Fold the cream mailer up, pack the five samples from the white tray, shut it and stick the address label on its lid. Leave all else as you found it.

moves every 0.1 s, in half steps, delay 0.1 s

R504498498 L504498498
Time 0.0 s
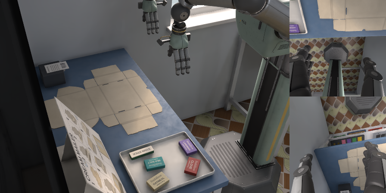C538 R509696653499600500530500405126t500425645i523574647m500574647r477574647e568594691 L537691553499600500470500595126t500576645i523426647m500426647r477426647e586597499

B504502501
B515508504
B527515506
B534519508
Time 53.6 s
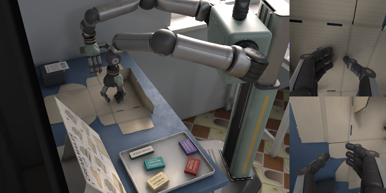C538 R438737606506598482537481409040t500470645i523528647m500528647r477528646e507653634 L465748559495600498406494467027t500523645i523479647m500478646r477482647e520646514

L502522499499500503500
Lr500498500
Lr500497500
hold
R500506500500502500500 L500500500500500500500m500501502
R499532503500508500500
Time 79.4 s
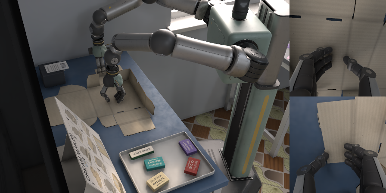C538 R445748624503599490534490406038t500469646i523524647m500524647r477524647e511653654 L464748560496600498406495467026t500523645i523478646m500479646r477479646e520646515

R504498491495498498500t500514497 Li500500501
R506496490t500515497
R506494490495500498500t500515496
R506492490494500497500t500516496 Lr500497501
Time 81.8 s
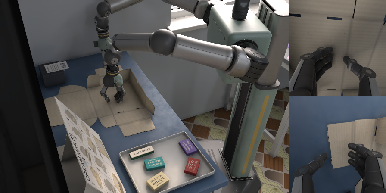C538 R453746631508598480534479408052t500464645i523534647m500534647r477534647e516654668 L464748559496600498406495467026t500523645i523479647m500479647r477479647e520646514

R502500499 Lm500497501
hold
R500492496500496500500t500502500i500498500m500498500r500498500 L504506500t500501500i500498500m500495501r500495501
R493456483502476504500t500505500i500495500m500495500r500494500e493466470 L511470494
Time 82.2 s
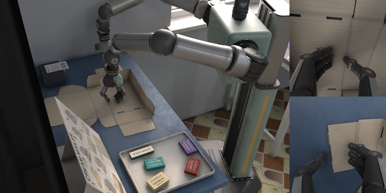C538 R453747631507598481534479408053t500464645i523534647m500534647r477534647e516654668 L464748559495600499406495467026t500523645i523479647m500479647r477479647e520646514

R489420467505454509500t500509500i500491500m500491500r500491500 L520428487500500500500i500497501
R492404447506442511500t500511500i500489500m500489500r500489500 L541408471502498499500t500501500i500499500m500499500r500499500
R499414432506440511500t500504500i500498500m500498500r500498500 L563418457m500502499r500502499
R507442412506442511500t500513496i500493498m500493498r500493498 L573440446501500497500i500501499r500503499
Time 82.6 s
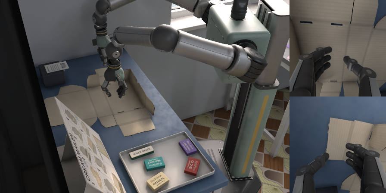C538 R451731623507599486564485425036t500472645i523525647m500525647r477525647e515641657 L470734556496600499406496467031t500524645i523477647m500475647r477475647e524634503

R513472399506442511500t500501500i500498500m500498500r500498500 L580454443i500501500
R517490393506442511500t500504500i500496500m500496500r500496500 L588464448500500496500e534466425
R522496390503440510500t500508498i500496499m500496499r500495499 L592470456m500501500e536470433
R524500389503442510500t500499501i500500501m500500501r500499500 L602480474500500496500e531480444
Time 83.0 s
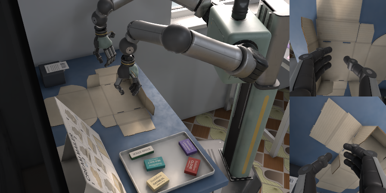C538 R453725601504600493591494460028t500476644i523522646m500522646r477522646e514635644 L488725544497600499406497467030t500524645i523477647m500477647r477477647e532626485

R523508396504442511500t500502500i500499500m500499500r500498500 L608490489e524490457
R520536412504442511500t500508498i500495499m500495499r500495499 L609496500500498496500e519494467
R516566432504442511500t500498501i500499500m500499500r500501500 L608502505502498495500e513498474
R510588456503442510500i500501500 L606512506e508502482
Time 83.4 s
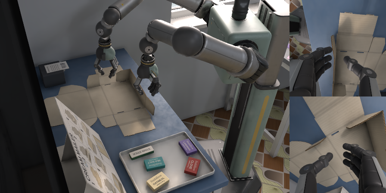C538 R458731580498600497600502503020t500482643i523519646m500519646r477518646e512636630 L510723542498600500406498466029t500524645i523478647m500477647r477477647e538623477

R506590478503446510500t500495502m500503501e481552481 L594526506500500496500
R505578493502466508500r500502501 L564560504
R503556501500488504500 L524582498501500497500t500502500i500498500m500498500r500499500
R501528502 L484560484503500496500t500504500i500496500m500496500r500496500
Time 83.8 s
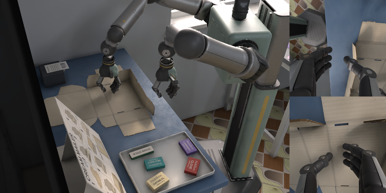C538 R459748575493600498594507534025t500478645i523521646m500520646r477520646e509644628 L527732543500600500406500466029t500524645i523478647m500477647r477477647e534630477

R501520502i500501501 L454520470t500502500i500498500m500498500r500499500
Rr500502502 L439502472t500504500i500496500m500496500r500496500
Rr500503502 L438498486t500502500i500499500m500499500r500499500e501500502
Ri500502502m500503502 L438500504t500506500i500496500m500496500r500495500
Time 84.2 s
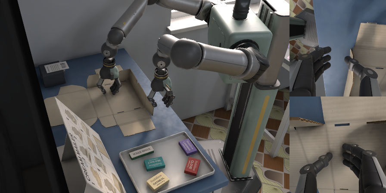C538 R459748575493600498594507535024t500478645i523520645m500519645r477519645e509644628 L517737537502600501406502466035t500527645i523474647m500474647r477474647e534633473

L438498516t500503500i500499500m500499500r500499500
Rm500504503r500504503 L442500527t500507500i500496500m500496500r500496500
Ri500502503 L448500538t500503500i500499500m500499500r500499500
Ri500503503r500505503 L458500548t500503500
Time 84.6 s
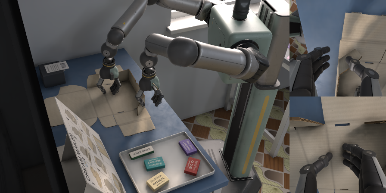C538 R459748575493600498594507535025t500478645i523520646m500520646r477520646e509644628 L504737541502600501406502466042t500531645i523471647m500471647r477471647e530634481

Rm500504502 L469498551t500499500i500503500m500502500r500502500
Rm500505502 L481498553t500496500i500506500m500505500r500505500
Rr500505502 L495500549t500494500i500507500m500507500r500507500
L506500540t500498500i500506500m500509500r500509500e492496536
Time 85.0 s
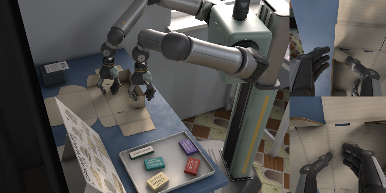C538 R458748575493600498594507535025t500478645i523521647m500520647r477520646e509644627 L499737552502600501406502466039t500530645i523474647m500473647r477473647e526635491

L513500532t500502500i500506500m500506500r500506500e496494527
Rm500505502r500506502 L513498520i500506500m500505500r500505500e498498517
L508500511i500506500m500505500r500505500e498502508
Ri500503501 L503500505i500506500m500505500r500505500e498502505
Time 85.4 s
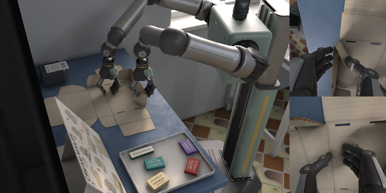C538 R458748575493600498594507535025t500478645i523521647m500520647r477520646e509644627 L501737558502600501406502466032t500530645i523481647m500481647r477481647e526634495

Rm500506502 L501500502500500500500t500497499i500502499m500501499r500501499e498504501
Lt500487497i500505498m500505498r500504498
Rr500506502 Lt500476492i500510495m500509496r500509496
Lt500474491i500512495m500511496r500511496
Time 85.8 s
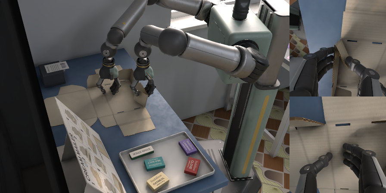C538 R458748575493600498594507535026t500478645i523522647m500521647r477521646e509644628 L501737559502600501406502466023t500526644i523486646m500485646r477485646e525634495

Lt500486495i500509496m500508497r500507497
Lt500492498i500511497m500510497r500508498
L498498501r500508498
Lt500492498
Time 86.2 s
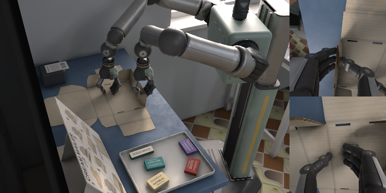C538 R458748575493600497594507535026t500478645i523522647m500521647r477521646e509644628 L501737559502600501406502466004t500514640i523492644m500492644r477492644e525634495

Rr500506503 Lt500489496i500510496m500509497r500508497
Lt500487495i500511496m500510497r500509497
Rm500506502
Lt500482492i500514494m500512495r500511495
Rr500507502 Lt500480491m500513494r500512494
L496500500t500490496i500507497m500506497r500506497
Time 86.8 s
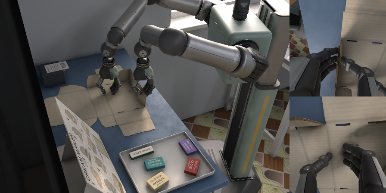C538 R458748575493600497594507535026t500478645i523522647m500521647r477521647e509644628 L501737559502600501406502466003t500515642i523494645m500494645r477494644e525634495

L492500498t500501500i500499500m500499500r500499500
L490498494
L488496491t500501500i500499500m500499500r500499500
Ri500502502 L488496491i500499500r500499500
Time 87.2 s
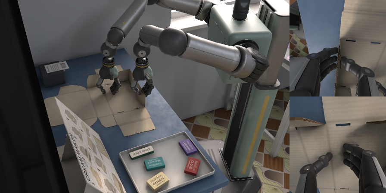C538 R458748575493600497594507535026t500478645i523522647m500521646r477521646e509644628 L500736558502600501406502466006t500516642i523492645m500492645r477492645e526634495

L489496488t500501500m500499500
L491482487t500503500i500499499m500499499r500499499
Ri500502502r500508503 L494458489t500509501i500492500m500492500r500492500
R505522504500500500500m500507502 L498442492t500516502i500484500m500484500r500484500
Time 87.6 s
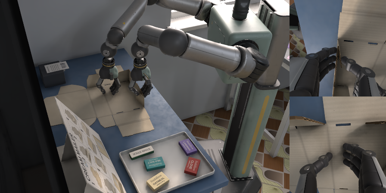C538 R458748575493600498594507534025t500478645i523521647m500521646r477520646e509644627 L498734556502600501406502466013t500518642i523488646m500488646r477487646e527632493

L501436493t500516502i500481499m500482500r500482500
L498450483504488498500t500510502i500488501m500488501r500489501
Rr500509503 L485472465509464495500t500503501i500495501m500496501r500496501
Ri500502501 L475486450514446492500i500500501e516514434
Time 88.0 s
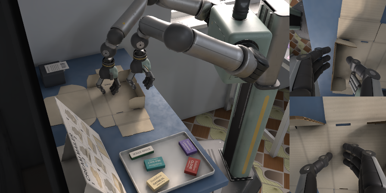C538 R458748575493600497594507535025t500478645i523521647m500521646r477520646e509644627 L497722553502600503409503459043t500533645i523471646m500472646r477472646e531628486

L473490446516442491500t500498500m500501500
Rm500507502r500510503 L470490446515442494500t500497500
Rm500507502 L469492447515442494500
L467500447516442491500
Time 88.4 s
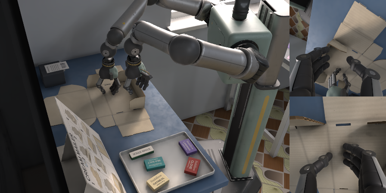C538 R458748575494600497594507534026t500478645i523522647m500521646r477520646e509644627 L491720541503599516434514426041t500531645i523472647m500472647r477472647e535633471

L460508447516442491500
Rr500510503 L456518453514442492500
L454528461515442494500
Rm500507502r500511503 L452536467517444493500e510542465
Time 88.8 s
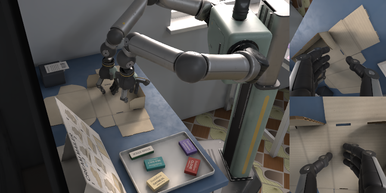C538 R458748575494600497594507535026t500478645i523522647m500521646r477520646e509644628 L482723530499596528474527407039t500530645i523472647m500472647r477472647e539642460

L450540466517442493500
Ri500501501 L451540468515442494500
L451542468515444494500
L462530475511456496500
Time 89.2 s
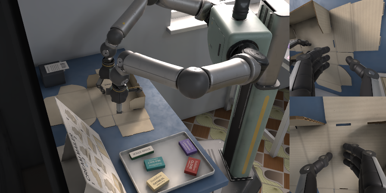C538 R458748575494600497594507534026t500478645i523522647m500521646r477521646e509644628 L471732522490592538517539409039t500530645i523472647m500472647r477472647e540652454

L483516489505478497500
hold
Rr500511503 L502498504
hold
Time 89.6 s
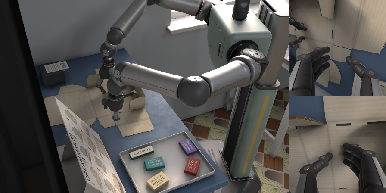C538 R458748575494600497594507534026t500478645i523522647m500521646r477521646e509644628 L467735519486591539531542415039t500530645i523472647m500472647r477472647e541655453

Ri500500502
Rr500512503
L500500504
Ri500500501
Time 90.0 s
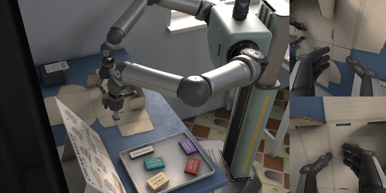C538 R458748575493600498594507534026t500478645i523522647m500521647r477521647e509644627 L467735519486591539531542415039t500530645i523472647m500472647r477472647e541655453

L500500504
hold
hold
R506524503 L491532491498502501500
R506528503 L481562483497502499500
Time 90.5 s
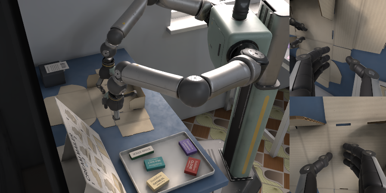C538 R458748575493600498594507534026t500478645i523522647m500521647r477521646e509644627 L467735520485591539530542414039t500530645i523472647m500472647r477472647e540656453

R505530504 L485562485
R505532504i500500501r500513503 L494540497
L495520507
Rm500506503 L494506515e491496512
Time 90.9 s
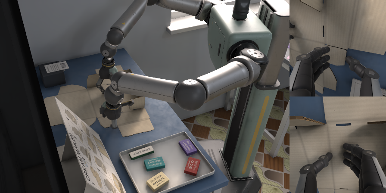C538 R458748575494600498594507534026t500478645i523522647m500522646r477521646e509645627 L465746517487591539530541414039t500530645i523472647m500472647r477472647e538660455

L493502520
L494502522
L493502520
Rr500514503 L494504522
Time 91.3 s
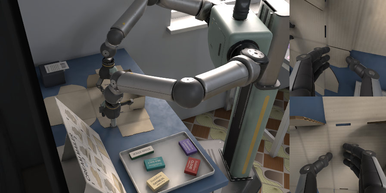C538 R458748575494600498594507534026t500478645i523521646m500521646r477521646e509645627 L464746520486592538530540414041t500531645i523472647m500472647r477472647e536659458

L494504519
L496502514503502501500t500495500
Lt500492500
Ri500499501 Lt500491500
